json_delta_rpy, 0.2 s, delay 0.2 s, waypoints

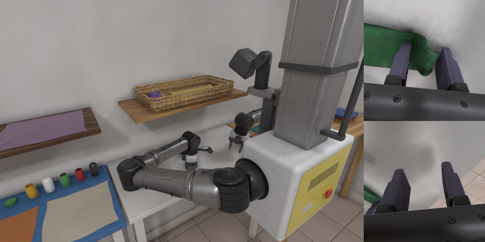R 383 -142 71, 17 8 -98, -80 -57 -19, 46. L 438 115 15, 6 -4 -100, -84 53 -7, 37. Base. Camera -269 561 664, 79 -45 -41, -51 -86 -4

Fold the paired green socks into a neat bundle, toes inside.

{"right": {"position": {"x": -0.7, "y": -0.5, "z": 0.3}, "rotation": {"roll": 0.0, "pitch": 0.0, "yaw": -0.3}}, "left": {"position": {"x": 8.4, "y": -6.4, "z": -1.6}, "rotation": {"roll": 0.3, "pitch": 0.2, "yaw": 0.0}, "grip": 0.11}, "base": {"forward": 0.0, "left": 0.4, "turn_left": 0.0}}
